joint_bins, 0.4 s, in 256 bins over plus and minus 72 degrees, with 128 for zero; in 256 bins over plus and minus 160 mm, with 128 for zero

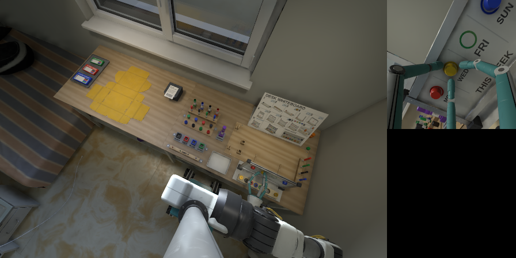R joints 9 65 -102 100 -84 -93 -34, 311 -319 165, 100 -2 -5, -5 1 -100, 35, tips 0 -24 199, 21 12 200, -21 12 200. Torso joints 500. Base. Camera 23 13 1253, 33 16 -93, 42 -91 -1

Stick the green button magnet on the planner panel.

119 133 125 134 124 122 152 51 128 128 128 128 128 128 128 128 128 128 128 128 128
